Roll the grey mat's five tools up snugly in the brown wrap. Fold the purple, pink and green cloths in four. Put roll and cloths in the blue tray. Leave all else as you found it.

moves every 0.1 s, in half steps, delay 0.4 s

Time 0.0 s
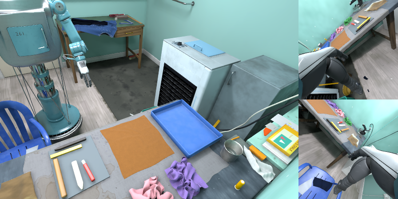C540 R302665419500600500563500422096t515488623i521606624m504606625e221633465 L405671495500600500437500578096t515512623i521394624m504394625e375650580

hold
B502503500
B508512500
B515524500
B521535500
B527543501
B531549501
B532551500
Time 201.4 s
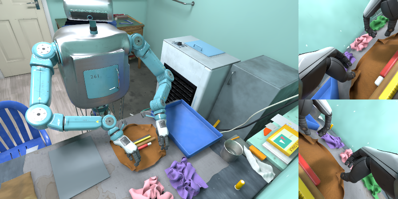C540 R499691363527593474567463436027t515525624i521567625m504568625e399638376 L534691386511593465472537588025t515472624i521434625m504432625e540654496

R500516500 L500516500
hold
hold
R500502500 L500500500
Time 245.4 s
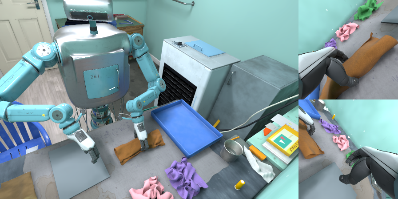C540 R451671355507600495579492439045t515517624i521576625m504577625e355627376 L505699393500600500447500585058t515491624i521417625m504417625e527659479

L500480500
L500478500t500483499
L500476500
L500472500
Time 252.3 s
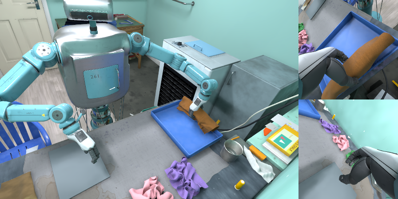C540 R451671355507600495579492439045t515517624i521576625m504577625e355627376 L594683449541587526574451547058t515490624i521417625m504417625e559625505

L502500501507500488500
L500500500504500493500
L500498500
hold
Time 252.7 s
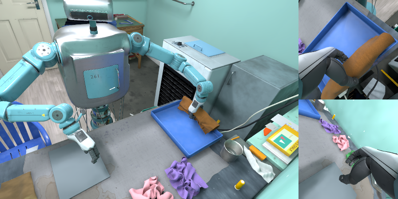C540 R451671355507600495579492439045t515517624i521576625m504577625e355627376 L595683450554577534565436541058t515490624i521417625m504417625e558626504

hold
hold
hold
hold
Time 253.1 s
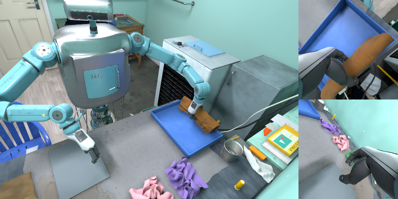C540 R451671355507600495579492439045t515517624i521576625m504577625e355627376 L595683450559572536561431538057t515490624i521417625m504417625e558626504

hold
hold
L497506498
L493512496
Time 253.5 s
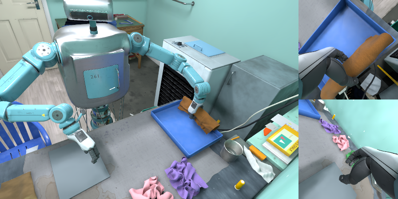C540 R451671355507600495579492439045t515517624i521576625m504577625e355627376 L595683450559572536561431538057t515490624i521417625m504417625e558626504

L491514492
L491512492
L490512494
L490512494499500502500
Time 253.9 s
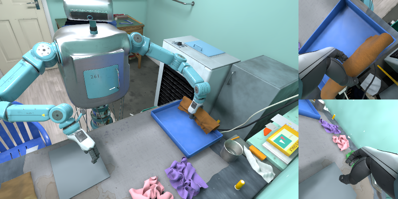C540 R451671355507600495579492439045t515517624i521576625m504577625e355627376 L595684450559572536561431538057t515490624i521417625m504417625e558626504

L488512493498500503500
L488510493498500503500
L488508493498500503500
L489508491497500505500
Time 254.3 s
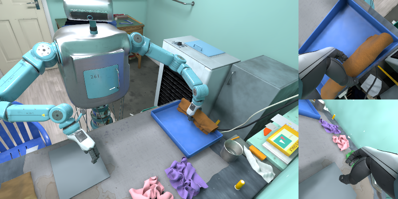C540 R451671355507600495579492439045t515517624i521576625m504577625e355627376 L594686449559572536561431538057t515490624i521417625m504417625e558628503

L489508491496500507500
L491508492494500510500
L490506494492500514500
L490506494488500516500e502496505
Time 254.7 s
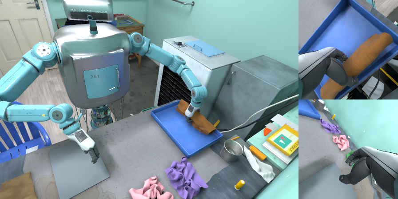C540 R451671355507600495579492439045t515517624i521576625m504577625e355627376 L591689447558574536562432539057t515490624i521417625m504417625e557629502

L493506496486500520500
R500500500 L498506499486500522500
L502508501485500523500
L503508502485500523500
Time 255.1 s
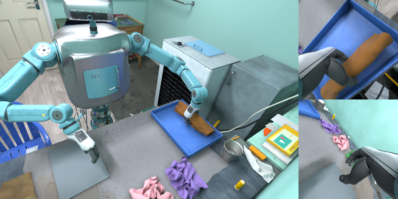C540 R451671355507600495579492439045t515517624i521576625m504577625e355627376 L589691446552579532567439542057t515490624i521417625m504418625e557630502

L503508502486500524500
L503506502486500524500
L505506503485500523500
L504508505485500523500i500511499m500508499
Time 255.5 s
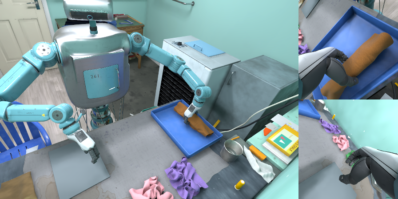C540 R451671355507600495579492439045t515517624i521576625m504577625e355626376 L587693445538589524576455547057t515489624i521417625m504418625e557630503

L504510505485500523500
L505510503487500523500m500508499
L505510503490500517500t501483498i500511499
L503508502493500512500m500508499
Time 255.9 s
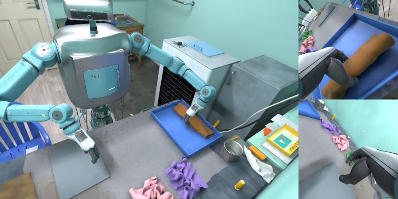C540 R451671355507600495579492439045t515517624i521576625m504577625e356626376 L588695445522597513582474551057t515489624i521417625m504418625e556631502

hold
L500504500i500511500m500508499
Li500512499
L500502500500500500500t501485499
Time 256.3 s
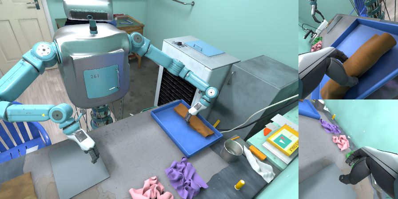C540 R451671355507600495579491439045t515517624i521576625m504577625e355626376 L588697445506600503585493553055t515489624i521419625m504419625e556632497

hold
Lt501484499
Lm500508499
Lm500508498
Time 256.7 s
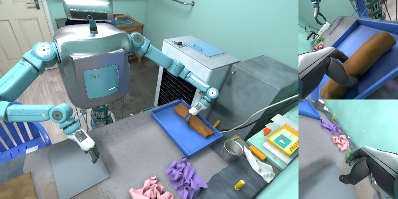C540 R451671355507600495579492439045t515517624i521576625m504577625e356626376 L588697445503600502585496553053t516487624i521419625m504419626e555632495

hold
hold
hold
hold
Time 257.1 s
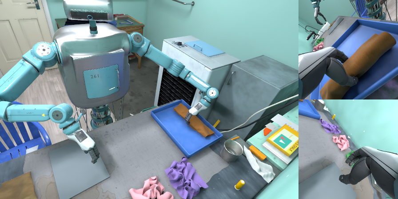C540 R451671355507600495579491439045t515517624i521576625m504577625e356626376 L588697445503600502585496553053t515488624i521419625m504419626e555632495

hold
hold
hold
hold
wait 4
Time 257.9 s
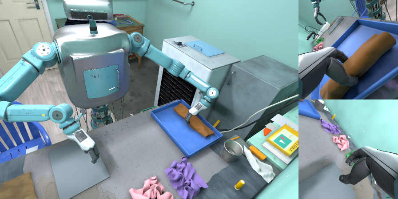C540 R451671355507600495579492439045t515517624i521576625m504577625e356626376 L588697445503600502585496553053t516488624i521419625m504420626e555632495

hold
hold
hold
hold
